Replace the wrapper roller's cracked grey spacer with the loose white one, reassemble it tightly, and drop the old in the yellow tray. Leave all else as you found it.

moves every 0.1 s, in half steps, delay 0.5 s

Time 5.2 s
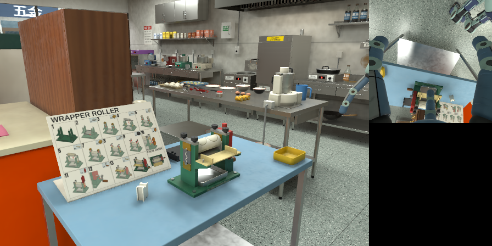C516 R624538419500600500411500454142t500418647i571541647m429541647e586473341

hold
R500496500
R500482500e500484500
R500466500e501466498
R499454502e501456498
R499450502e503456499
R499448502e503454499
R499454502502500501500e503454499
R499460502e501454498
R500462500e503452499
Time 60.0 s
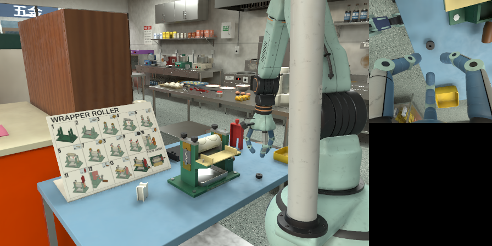C516 R572585496500600501530499595037t500474646i523514647m477513646e578452450

R418456532500604500500
R409464536500604500500
R402470538500602500500
R409484536500588502500
R423500531501572502500
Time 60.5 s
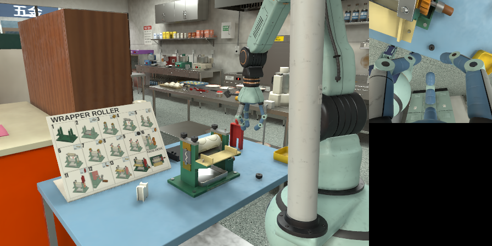C516 R556566503500600500596500528037t500474646i523514647m477513646e577448439

R450520519502552500500
R473534508500534500500
R491526504500518502500
R498510501
hold
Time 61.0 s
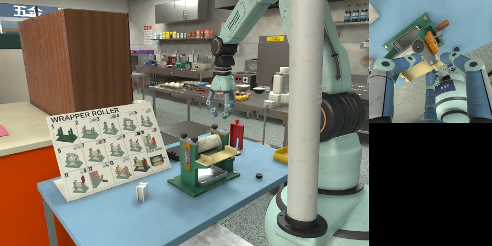C516 R533562512501600500587499450037t500474646i523514647m477513646e568453447

hold
R500514500502500500500
R502528500
R502530500
R500524500
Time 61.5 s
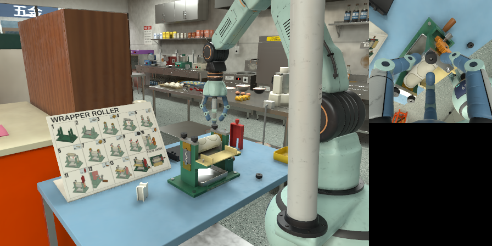C516 R531566512500600499580500440037t500474646i523514647m477513646e566455451

R500512500
R500504500
hold
Rt500504500i496497500m504498500
hold
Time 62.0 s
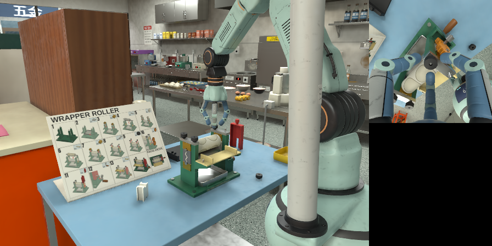C516 R531572513500600500580500440037t500474646i523514647m477513646e564456453

Ri496497500m504498500
Rt500504500i495497500m504498500
Rt500504500m504498500
Ri495498500m504498500
Rt500504501i495498500m499500500
Rt500504501i499500500m499500500
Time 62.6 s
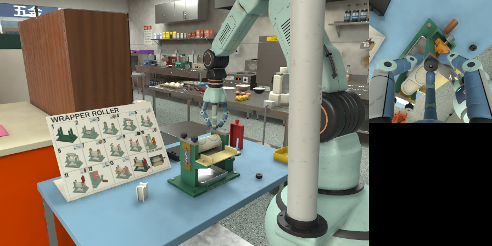C516 R531572513500600500580500440030t500477646i520511647m480511646e564456453

Rt500504500
Rt500502498i495497497m506497497
Rt500505497i490494495m510494496
Rt500506496i488492494m511494495
Rt500505498i491494496m508496497
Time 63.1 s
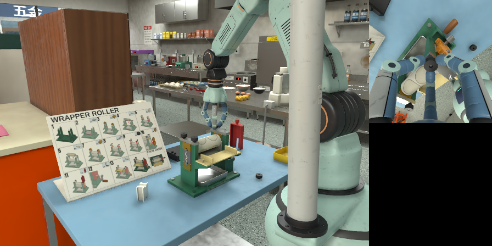C516 R531572513500600500580500440023t500483647i516510647m481511647e564456453

Rm508497497
Rt500505498
hold
R500500500
R500500500500474500500t500508496i487492494m512495495
R500500500500432500500t500510495i486491492m514494494
R500500500500404500500
R500500500500394500500
R500500500500394500500t500511495i485490491m516494492
R500500500500394500500t500512494i483488490m518494491
R502500500500390500500t500514493i481487489m520493490
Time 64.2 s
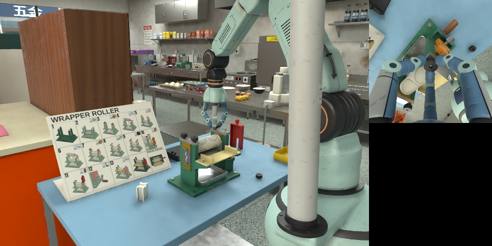C516 R531572513500600500588500452020t500483646i515509647m483508646e564456453

R501498502500390500500
R500498502498392500500
R500500502498392500500i481488488
R501500502500394502500
R501500502500394502500
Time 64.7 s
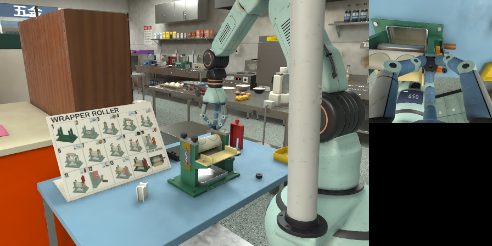C516 R531572512500600501588500547019t500483646i515508646m483508646e564456453

R500500502500392500500
R500500502500392500500
R500500502500394500500
R500500502500394500500
R500500502500390498500
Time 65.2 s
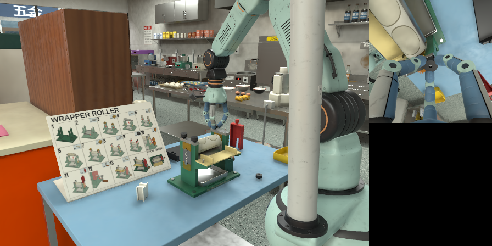C516 R531572512499600500497500600019t500483646i515507647m484508646e565456453

R499500504500394498500
R498500501498394500500
R500500502498392500500i480489488m517494491
R500500502500392500500
R498498501500394500500
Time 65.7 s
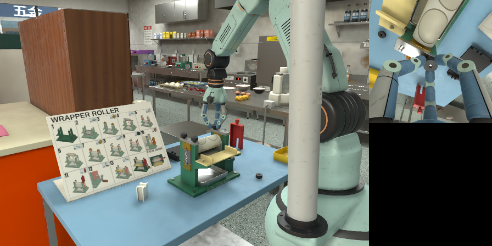C516 R531572512500600500414500551019t500483646i516507647m485508646e564456453

R498498501500392500500
R500500502500392500500
R500500500500392500500
R500500500500392500500t501514493m516492492
R500500500500392500500t500507497i489494495m508496496
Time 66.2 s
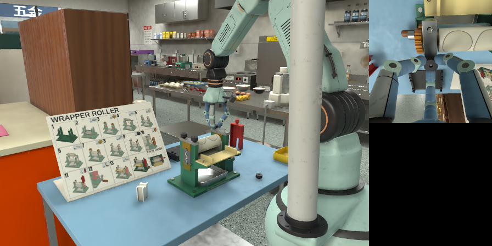C516 R531572512500600500407500463019t500483646i516507647m485509646e564457453

R500498500500392500500t500499500i500499500m501500500
R500500500500418500500t500498500i502501500m499501500
R500500500500458500500t500496500i504501500m497502500
Rt500496500i504501500m497503500
Rt500497500
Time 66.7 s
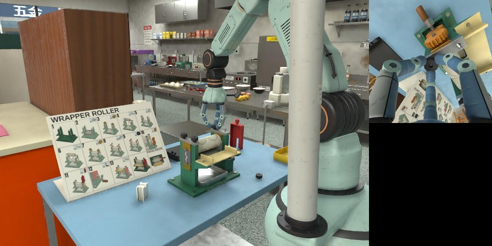C516 R531572513501600500492500400019t500483646i516508647m485509646e564456453

Rt500498500i503502500m499501500
R500500500500524500500i501502499m499500500
R500500500500570500500t500498500
R500500500500600500500m499500500
R500500500500610500500
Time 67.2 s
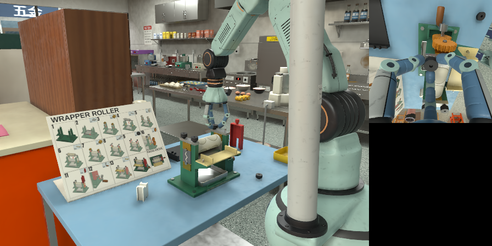C516 R531572513501600501529500404029t500478646i520509647m481512647e564456453

R500500500500610500500i499501500
R500500500502610500500
R500500500502612500500
R500500500500608500500
R500500500500610500500
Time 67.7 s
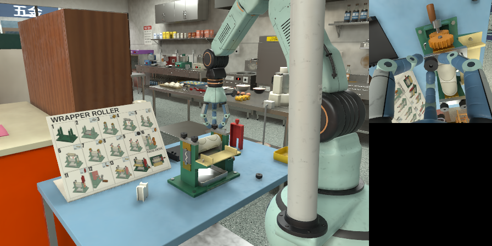C516 R531572512501600500475500403032t500476646i521511646m480512647e564456453

R500500502500612500500
R500500500500610500500
R500500500500612500500
R500500500500612500500
R500500500500612500500
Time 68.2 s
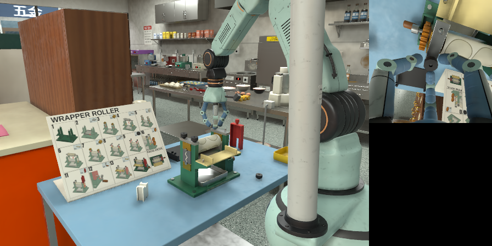C516 R531572512500600500404500473032t500476646i521512646m480512647e564456453

R500500500500610500500
R500500500502612500500
R500500500502610500500
R500500500500610500500
R500500500500610500500
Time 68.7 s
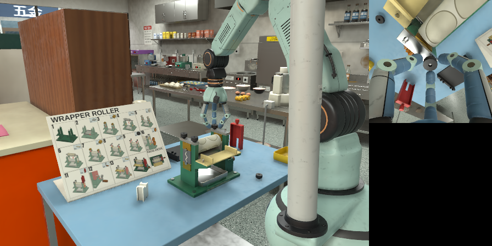C516 R531572513500600499428501569032t500476646i520512646m480512647e564456453

R500500500500610500500
R500500500502610500500
R500500500502612500500
R500500500500612500500
R500500500500612500500
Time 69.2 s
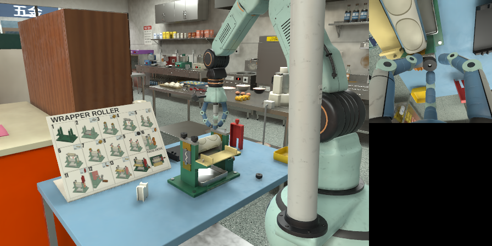C516 R531572513500600500534500594032t500476646i520512646m480512647e564456453

R500500500500610500500
R500500500500612500500
R500500500500612500500t500504500i496497500m504497500
R500500500502610500500
R500500500502586499500t500504500i496497500m504497500
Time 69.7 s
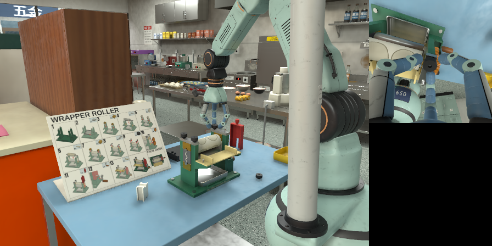C516 R531572513500600500598500518032t500476646i520512646m480512647e565456453

R498500500500540500500t500504500i496498500m501500500
R498500500500510500500t500504500i496498500
Rt500504501i499500500
Rt500500499i498499499m502498499
R500502500500476500500t500503498i493496497m507496497
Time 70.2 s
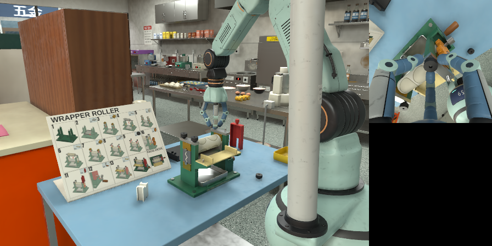C516 R531572513500600501570501429024t500480646i517510647m482510647e564456453

R500502500498432500500t500506496i489494494m511494495
R500500500498398500500t500505498i491494496m508496497
R500500500500390500500t500506498m509497497
R500500500500390500500i491494496m510496496
R500500500500388500500t500507497i491493495m512496495
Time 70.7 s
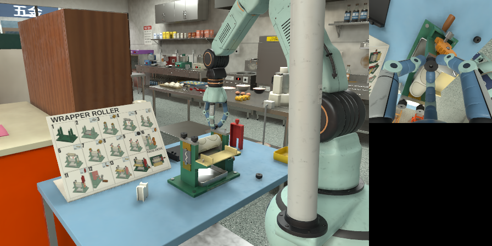C516 R531572513500600501568501427022t500482647i516510647m483510647e564456453

R500500500500390500500t500508496i490493494m512495494
R502500500500388500500
R502500500498388500500i490494495
R501498502498386500500m511496495
R500500502500388500500
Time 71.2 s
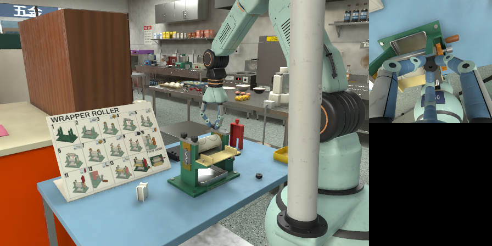C516 R531572513500600500599500512020t500483646i515508647m483509647e564456453

R500500502500388502500
R501498502498388500500
R501498502500390500500
R500500502500388500500
R500500502500388500500
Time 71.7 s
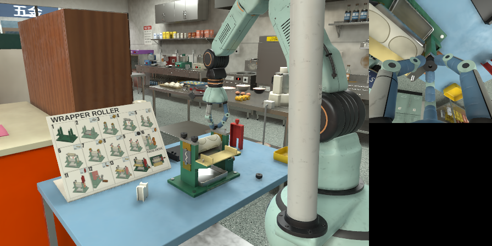C516 R531572512500600500539500592019t500482646i515507646m484508646e564456453

R500500502500386500500
R500498502500390500500
R499498504500390500500
R499500504500388500500
R500500502500388500500
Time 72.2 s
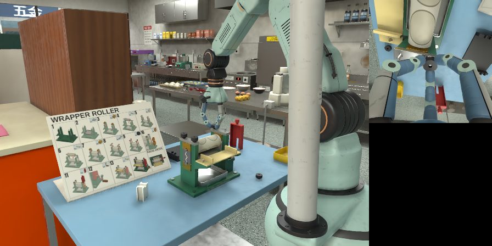C516 R531572512500600500440500580019t500482646i515507646m484508646e564456453

R500500502500386500500i488496495m509495496
R500500502500388500500
R498498501500390500500
R498498501500390500500
R498500501500388500500
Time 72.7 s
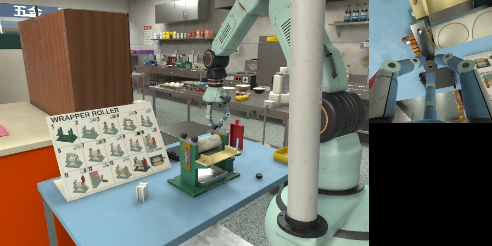C516 R531572512500600500401500489019t500482646i516507647m485509646e564456453

R498500501500388500500t500504499i494497498m505497498
R498500501500388500500t500499500i500499500m501500500
R498500500500414500500t500498500i502501500m498501500
R498500500500458500500t500496500i504502500m497502500
Rt500496500m497502500
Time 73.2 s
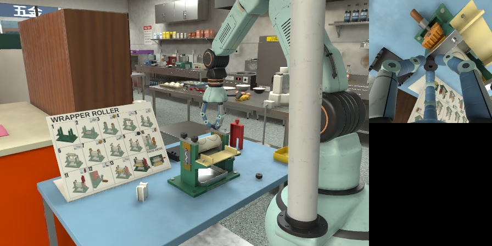C516 R531572512500600500460500408019t500483646i515508647m484509646e564456453

Rt500498500
Rt500499500i502501500m498501500
R502500500500526500500t500499500
R502500500502570500500m499501500
R500500500502602500500i500501500
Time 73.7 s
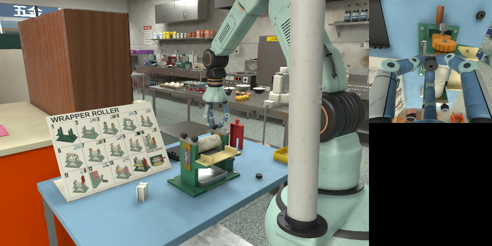C516 R531572512501600500530500405026t500479646i518510647m482510647e564456453

R498500500500610500500t500499501
R500500500500610500500
R500500500500612500500
R500500500500610500500
R500500500500610500500
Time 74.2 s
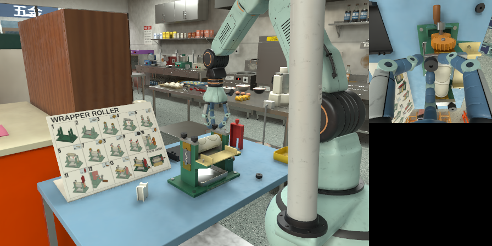C516 R531572513500600501486501401031t500477646i521511647m479512647e564456453

R500500500500610500500
R500500500500612500500
R500500500500612500500
R500500500500610500500
R500500500500612500500
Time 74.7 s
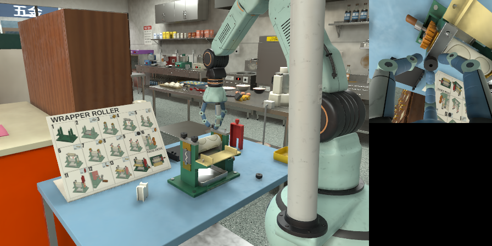C516 R531572512500600500407500462032t500476647i520512647m479512647e564456453

R500500500500612500500
R500500500500612500500
R500500500502612500500
R500500500502612500500
R500500500500610500500
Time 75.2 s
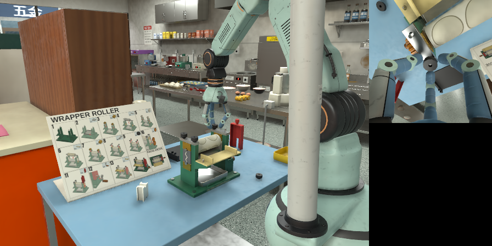C516 R531572512500600499421500561032t500476647i520512647m479512647e564456453

R500500500500610500500
R500500500500610500500
R500500500500610500500
R500500500500610500500
R500500500502610500500
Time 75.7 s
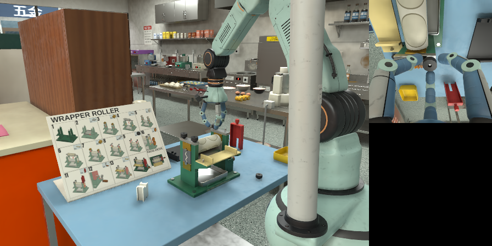C516 R531572512500600500504500600032t500476647i520512647m479512647e565456453

R500500500502610500500
R500500500500610500500
R500500500500612500500
R500500500500610500500t500506500i494497500m505497500
R500500500500612500500
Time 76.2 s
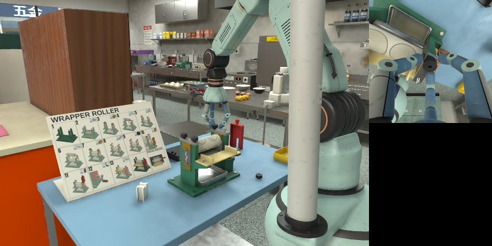C516 R531572513499600500593500538032t500476647i520512647m479512647e565456453

R500500500500586500500t500506500i494497500m505497500
R500500500500542498500t500506499i494496499m505497499
Rt500506499i498499499m501499499
R498500500500500500500t500503498i494498497m505497497
Rt500506497i489495495m509494496
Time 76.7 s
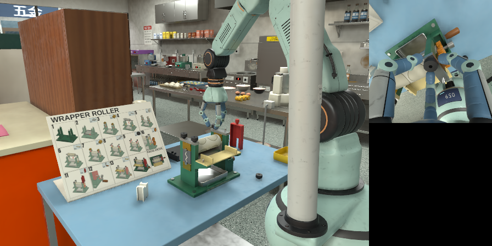C516 R531572513500600500585501448027t500479647i518511647m481511647e565456453

Rt500509495i485493492m513491493
R500500500500474500500
R500500500500430500500i486494493m512492494
R500498500500400500500m512493494
R500498500500392500500
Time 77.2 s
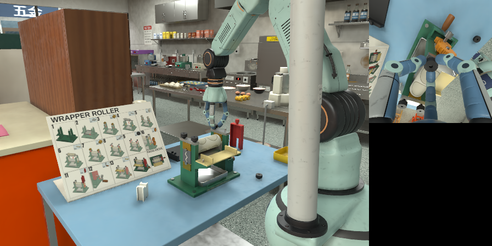C516 R531572513500600500567500425020t500483647i516509647m484510647e564456453

R500500500500390500500
R500500498500388500500
R500498498500390500500
R500498500498388500500i489493494m514495494
R502500500498386500500
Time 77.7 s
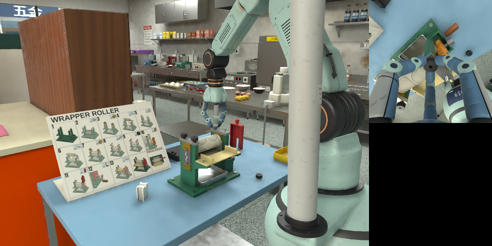C516 R531572513500600500596500470019t500484646i515509647m483509647e564456453

R502500500500388500500
R502498500500390500500
R501498502500388500500
R501500502500388500500
R501498502500390500500
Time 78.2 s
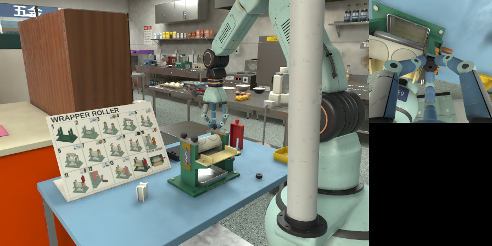C516 R531572512500600500573500568019t500483646i514508647m483509647e564456453

R501498502498388500500
R501500502498388500500
R501500504500388500500
R499498504500388500500
R499498504500390500500i486496494m512495494
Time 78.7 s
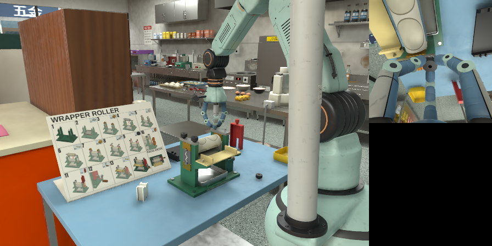C516 R531572512500600500468500595019t500483647i515507647m484509647e565456453

R499500504500388500500
R499498504500386500500
R499498504500390500500
R497500503500390500500
R498500501500388500500
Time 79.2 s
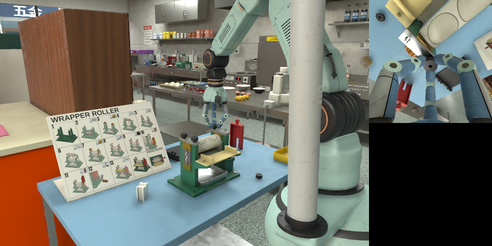C516 R531572512500600499405501531019t500483647i516507647m485509647e564456453

R498498501500386500500
R498498501500388500500
R498500501500388500500t500505498i493497497m506497497
R498500501500390502500t500499500i500499500m501500500
R498498501500414502500t500497500i502501500m498501500
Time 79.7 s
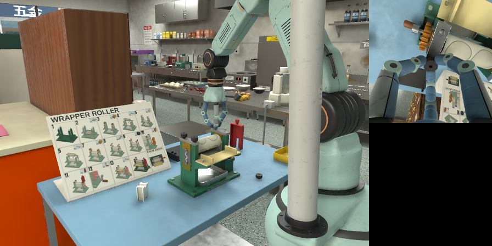C516 R531572512501600500433500425019t500483646i516508647m485510647e564456453

R498500500500460500500t500495500i504502500m497502500
Rt500494500i505503499m495503499
R500500500500498500500m497502500
Ri502502499m498501500
hold
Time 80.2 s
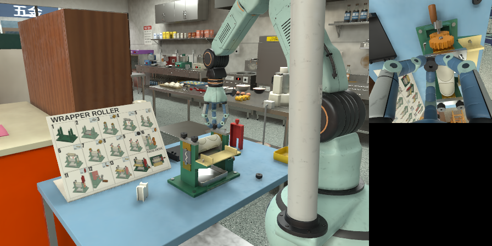C516 R531572513500600500524500403022t500482647i517509648m483510647e565456453

R500500500500526500500
R500500500500570500500
R500500500500600500500
R500500500500610500500
R500500500500612500500
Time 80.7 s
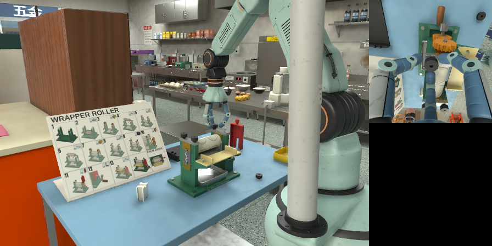C516 R531572513500600500529500404032t500476647i521512646m479512647e564456453

R500500500500610500500
R500500500500610498500
R500500500500612498500
R500500500500612500500
R500500500500612500500
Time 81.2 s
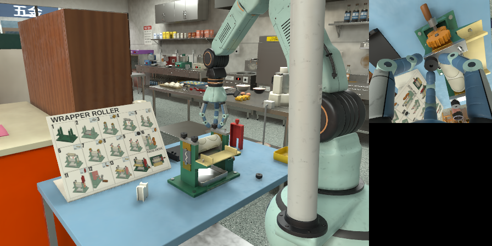C516 R531572513500600500455500411032t500476647i521512646m479512647e564456453

R500500500500612500500
R500500500502610500500
R500500500502612500500
R500500500500610500500
R500500500500612500500
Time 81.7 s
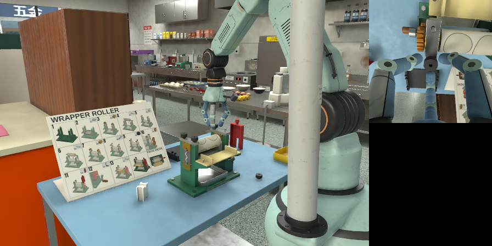C516 R531572513501600499400501504032t500476647i521512646m479512647e564456453

R500500500500612500500
R500500500500612500500
R500500500502612500500
R500500500502610500500
R500500500500612500500
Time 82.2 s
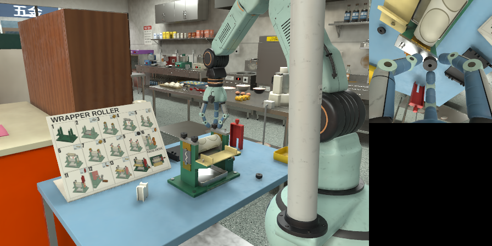C516 R531572513500600500444500583032t500476647i521512646m479512647e564456453

R500500500500612500500
R500500500502610500500
R500500500502610500500
R500500500500612500500
R500500500500612500500
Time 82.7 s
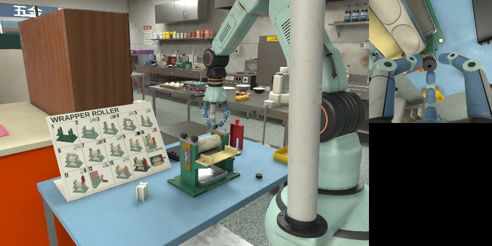C516 R531572513500600500544500590032t500476647i521512646m479512647e565456453

R500500500500612500500
R500500500500610500500t500505500i496498500m504497500
R500500500502610500500
R500500500502586500500t500505500m504497500
R500500500500540500500t500505500i496498500m505497500
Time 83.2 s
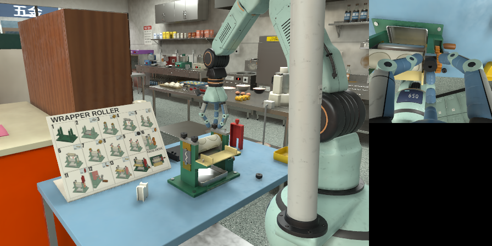C516 R531572513500600500600500496032t500476647i521512646m479512647e565456453

R500500500t500505500i496498500m500499500
Rt500503500i496498500
R500500500500500500500t500502498i497498498m505496497
Rt500505497i493496496m510493495
Rt500506497m511493495
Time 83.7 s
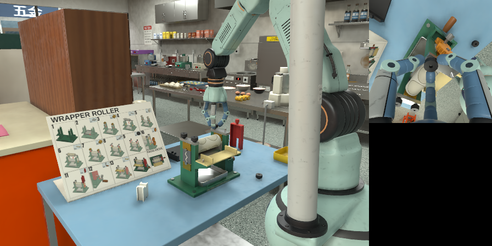C516 R531572513500600501567501426024t500481647i518510646m482511647e565456453

R500500500500476500500m509494496
R500500502500430500500
R500500502500400500500
R500500500500390500500i494495497m510495496
R500500500500388500500t500507497i493494496m511495495
R500500500500388500500t500508496i492493495m512494494
R500500500500388500500t500509496i491493495m513494494
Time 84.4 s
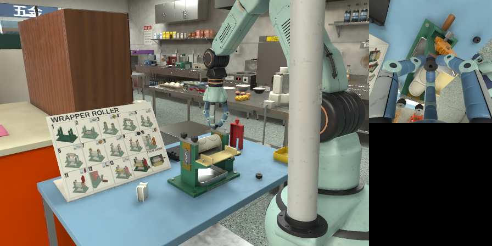C516 R531572512500600500576500435020t500483646i516510646m484509647e565456453

R500500502500390500500
R500498502500388500500
R500498502500388500500
R500500502500388500500
R501500502498388500500
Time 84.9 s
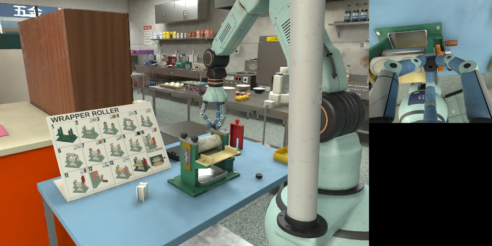C516 R531572512500600500595500532020t500483646i515509646m483509647e565456453

R501498502498390500500
R500500502500390500500
R500500502500390500500
R500498502500388500500i492494496m511495495
R500500502500386500500
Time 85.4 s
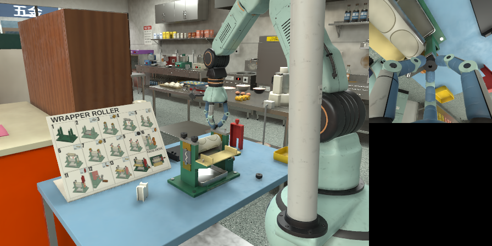C516 R531572512499600500520500598020t500483646i515509646m484509647e565456453

R500500502500390500500
R500500502500388500500
R500500502500388500500
R500498502500390500500
R500500502500388500500
